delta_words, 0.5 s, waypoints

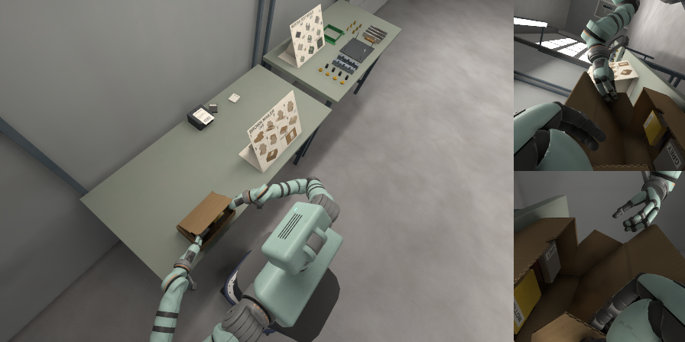R -30 1116 437, -61 69 38, -69 -25 -68, 0, tips 11 25 104, 17 36 103, 4 38 104. L -144 1080 227, -15 84 53, -50 40 -77, 46, tips 13 -10 104, 17 -68 105, 4 -68 105. Base. Camera 2045, 10 87 48, 99 -11 0

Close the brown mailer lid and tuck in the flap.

R down 2 tipaway 0t505511497i499493497m500500499 L left 17 up 25 near 15 tipaway 6 cw 7 tipright 18 open 1t500500500i500501500m500500500 B500500500
